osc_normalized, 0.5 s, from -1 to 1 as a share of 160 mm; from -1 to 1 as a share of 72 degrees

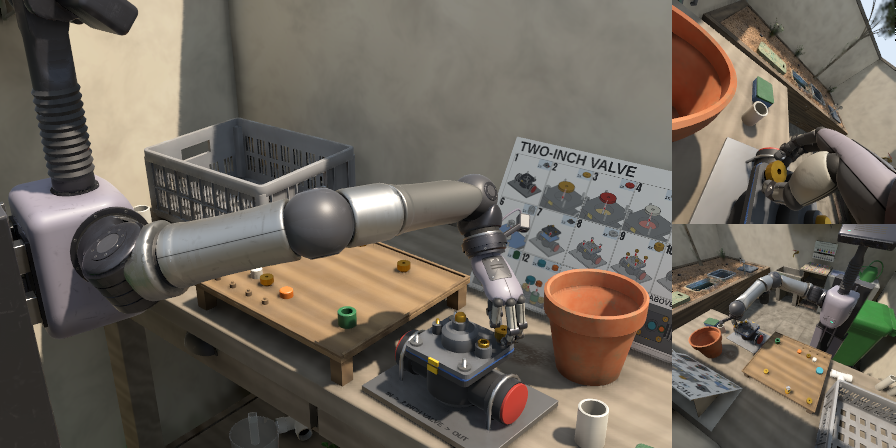R 535 -408 124, 0 0 -100, -29 -96 0, 26, tips 12 19 104, 19 58 105, 5 58 105, -8 34 51. Base. Camera -179 -1133 768, 47 78 -42, 85 -53 -4

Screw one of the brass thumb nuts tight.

[-0.013, 0.001, 0.005, 0.000, 0.000, 0.755, 0.33, 0.000, 0.000, 0.000, 0.000, 0.000, 0.000, 0.000, 0.010, 0.000, 0.000, 0.000, 0.012, 0.000, 0.000, 0.000]
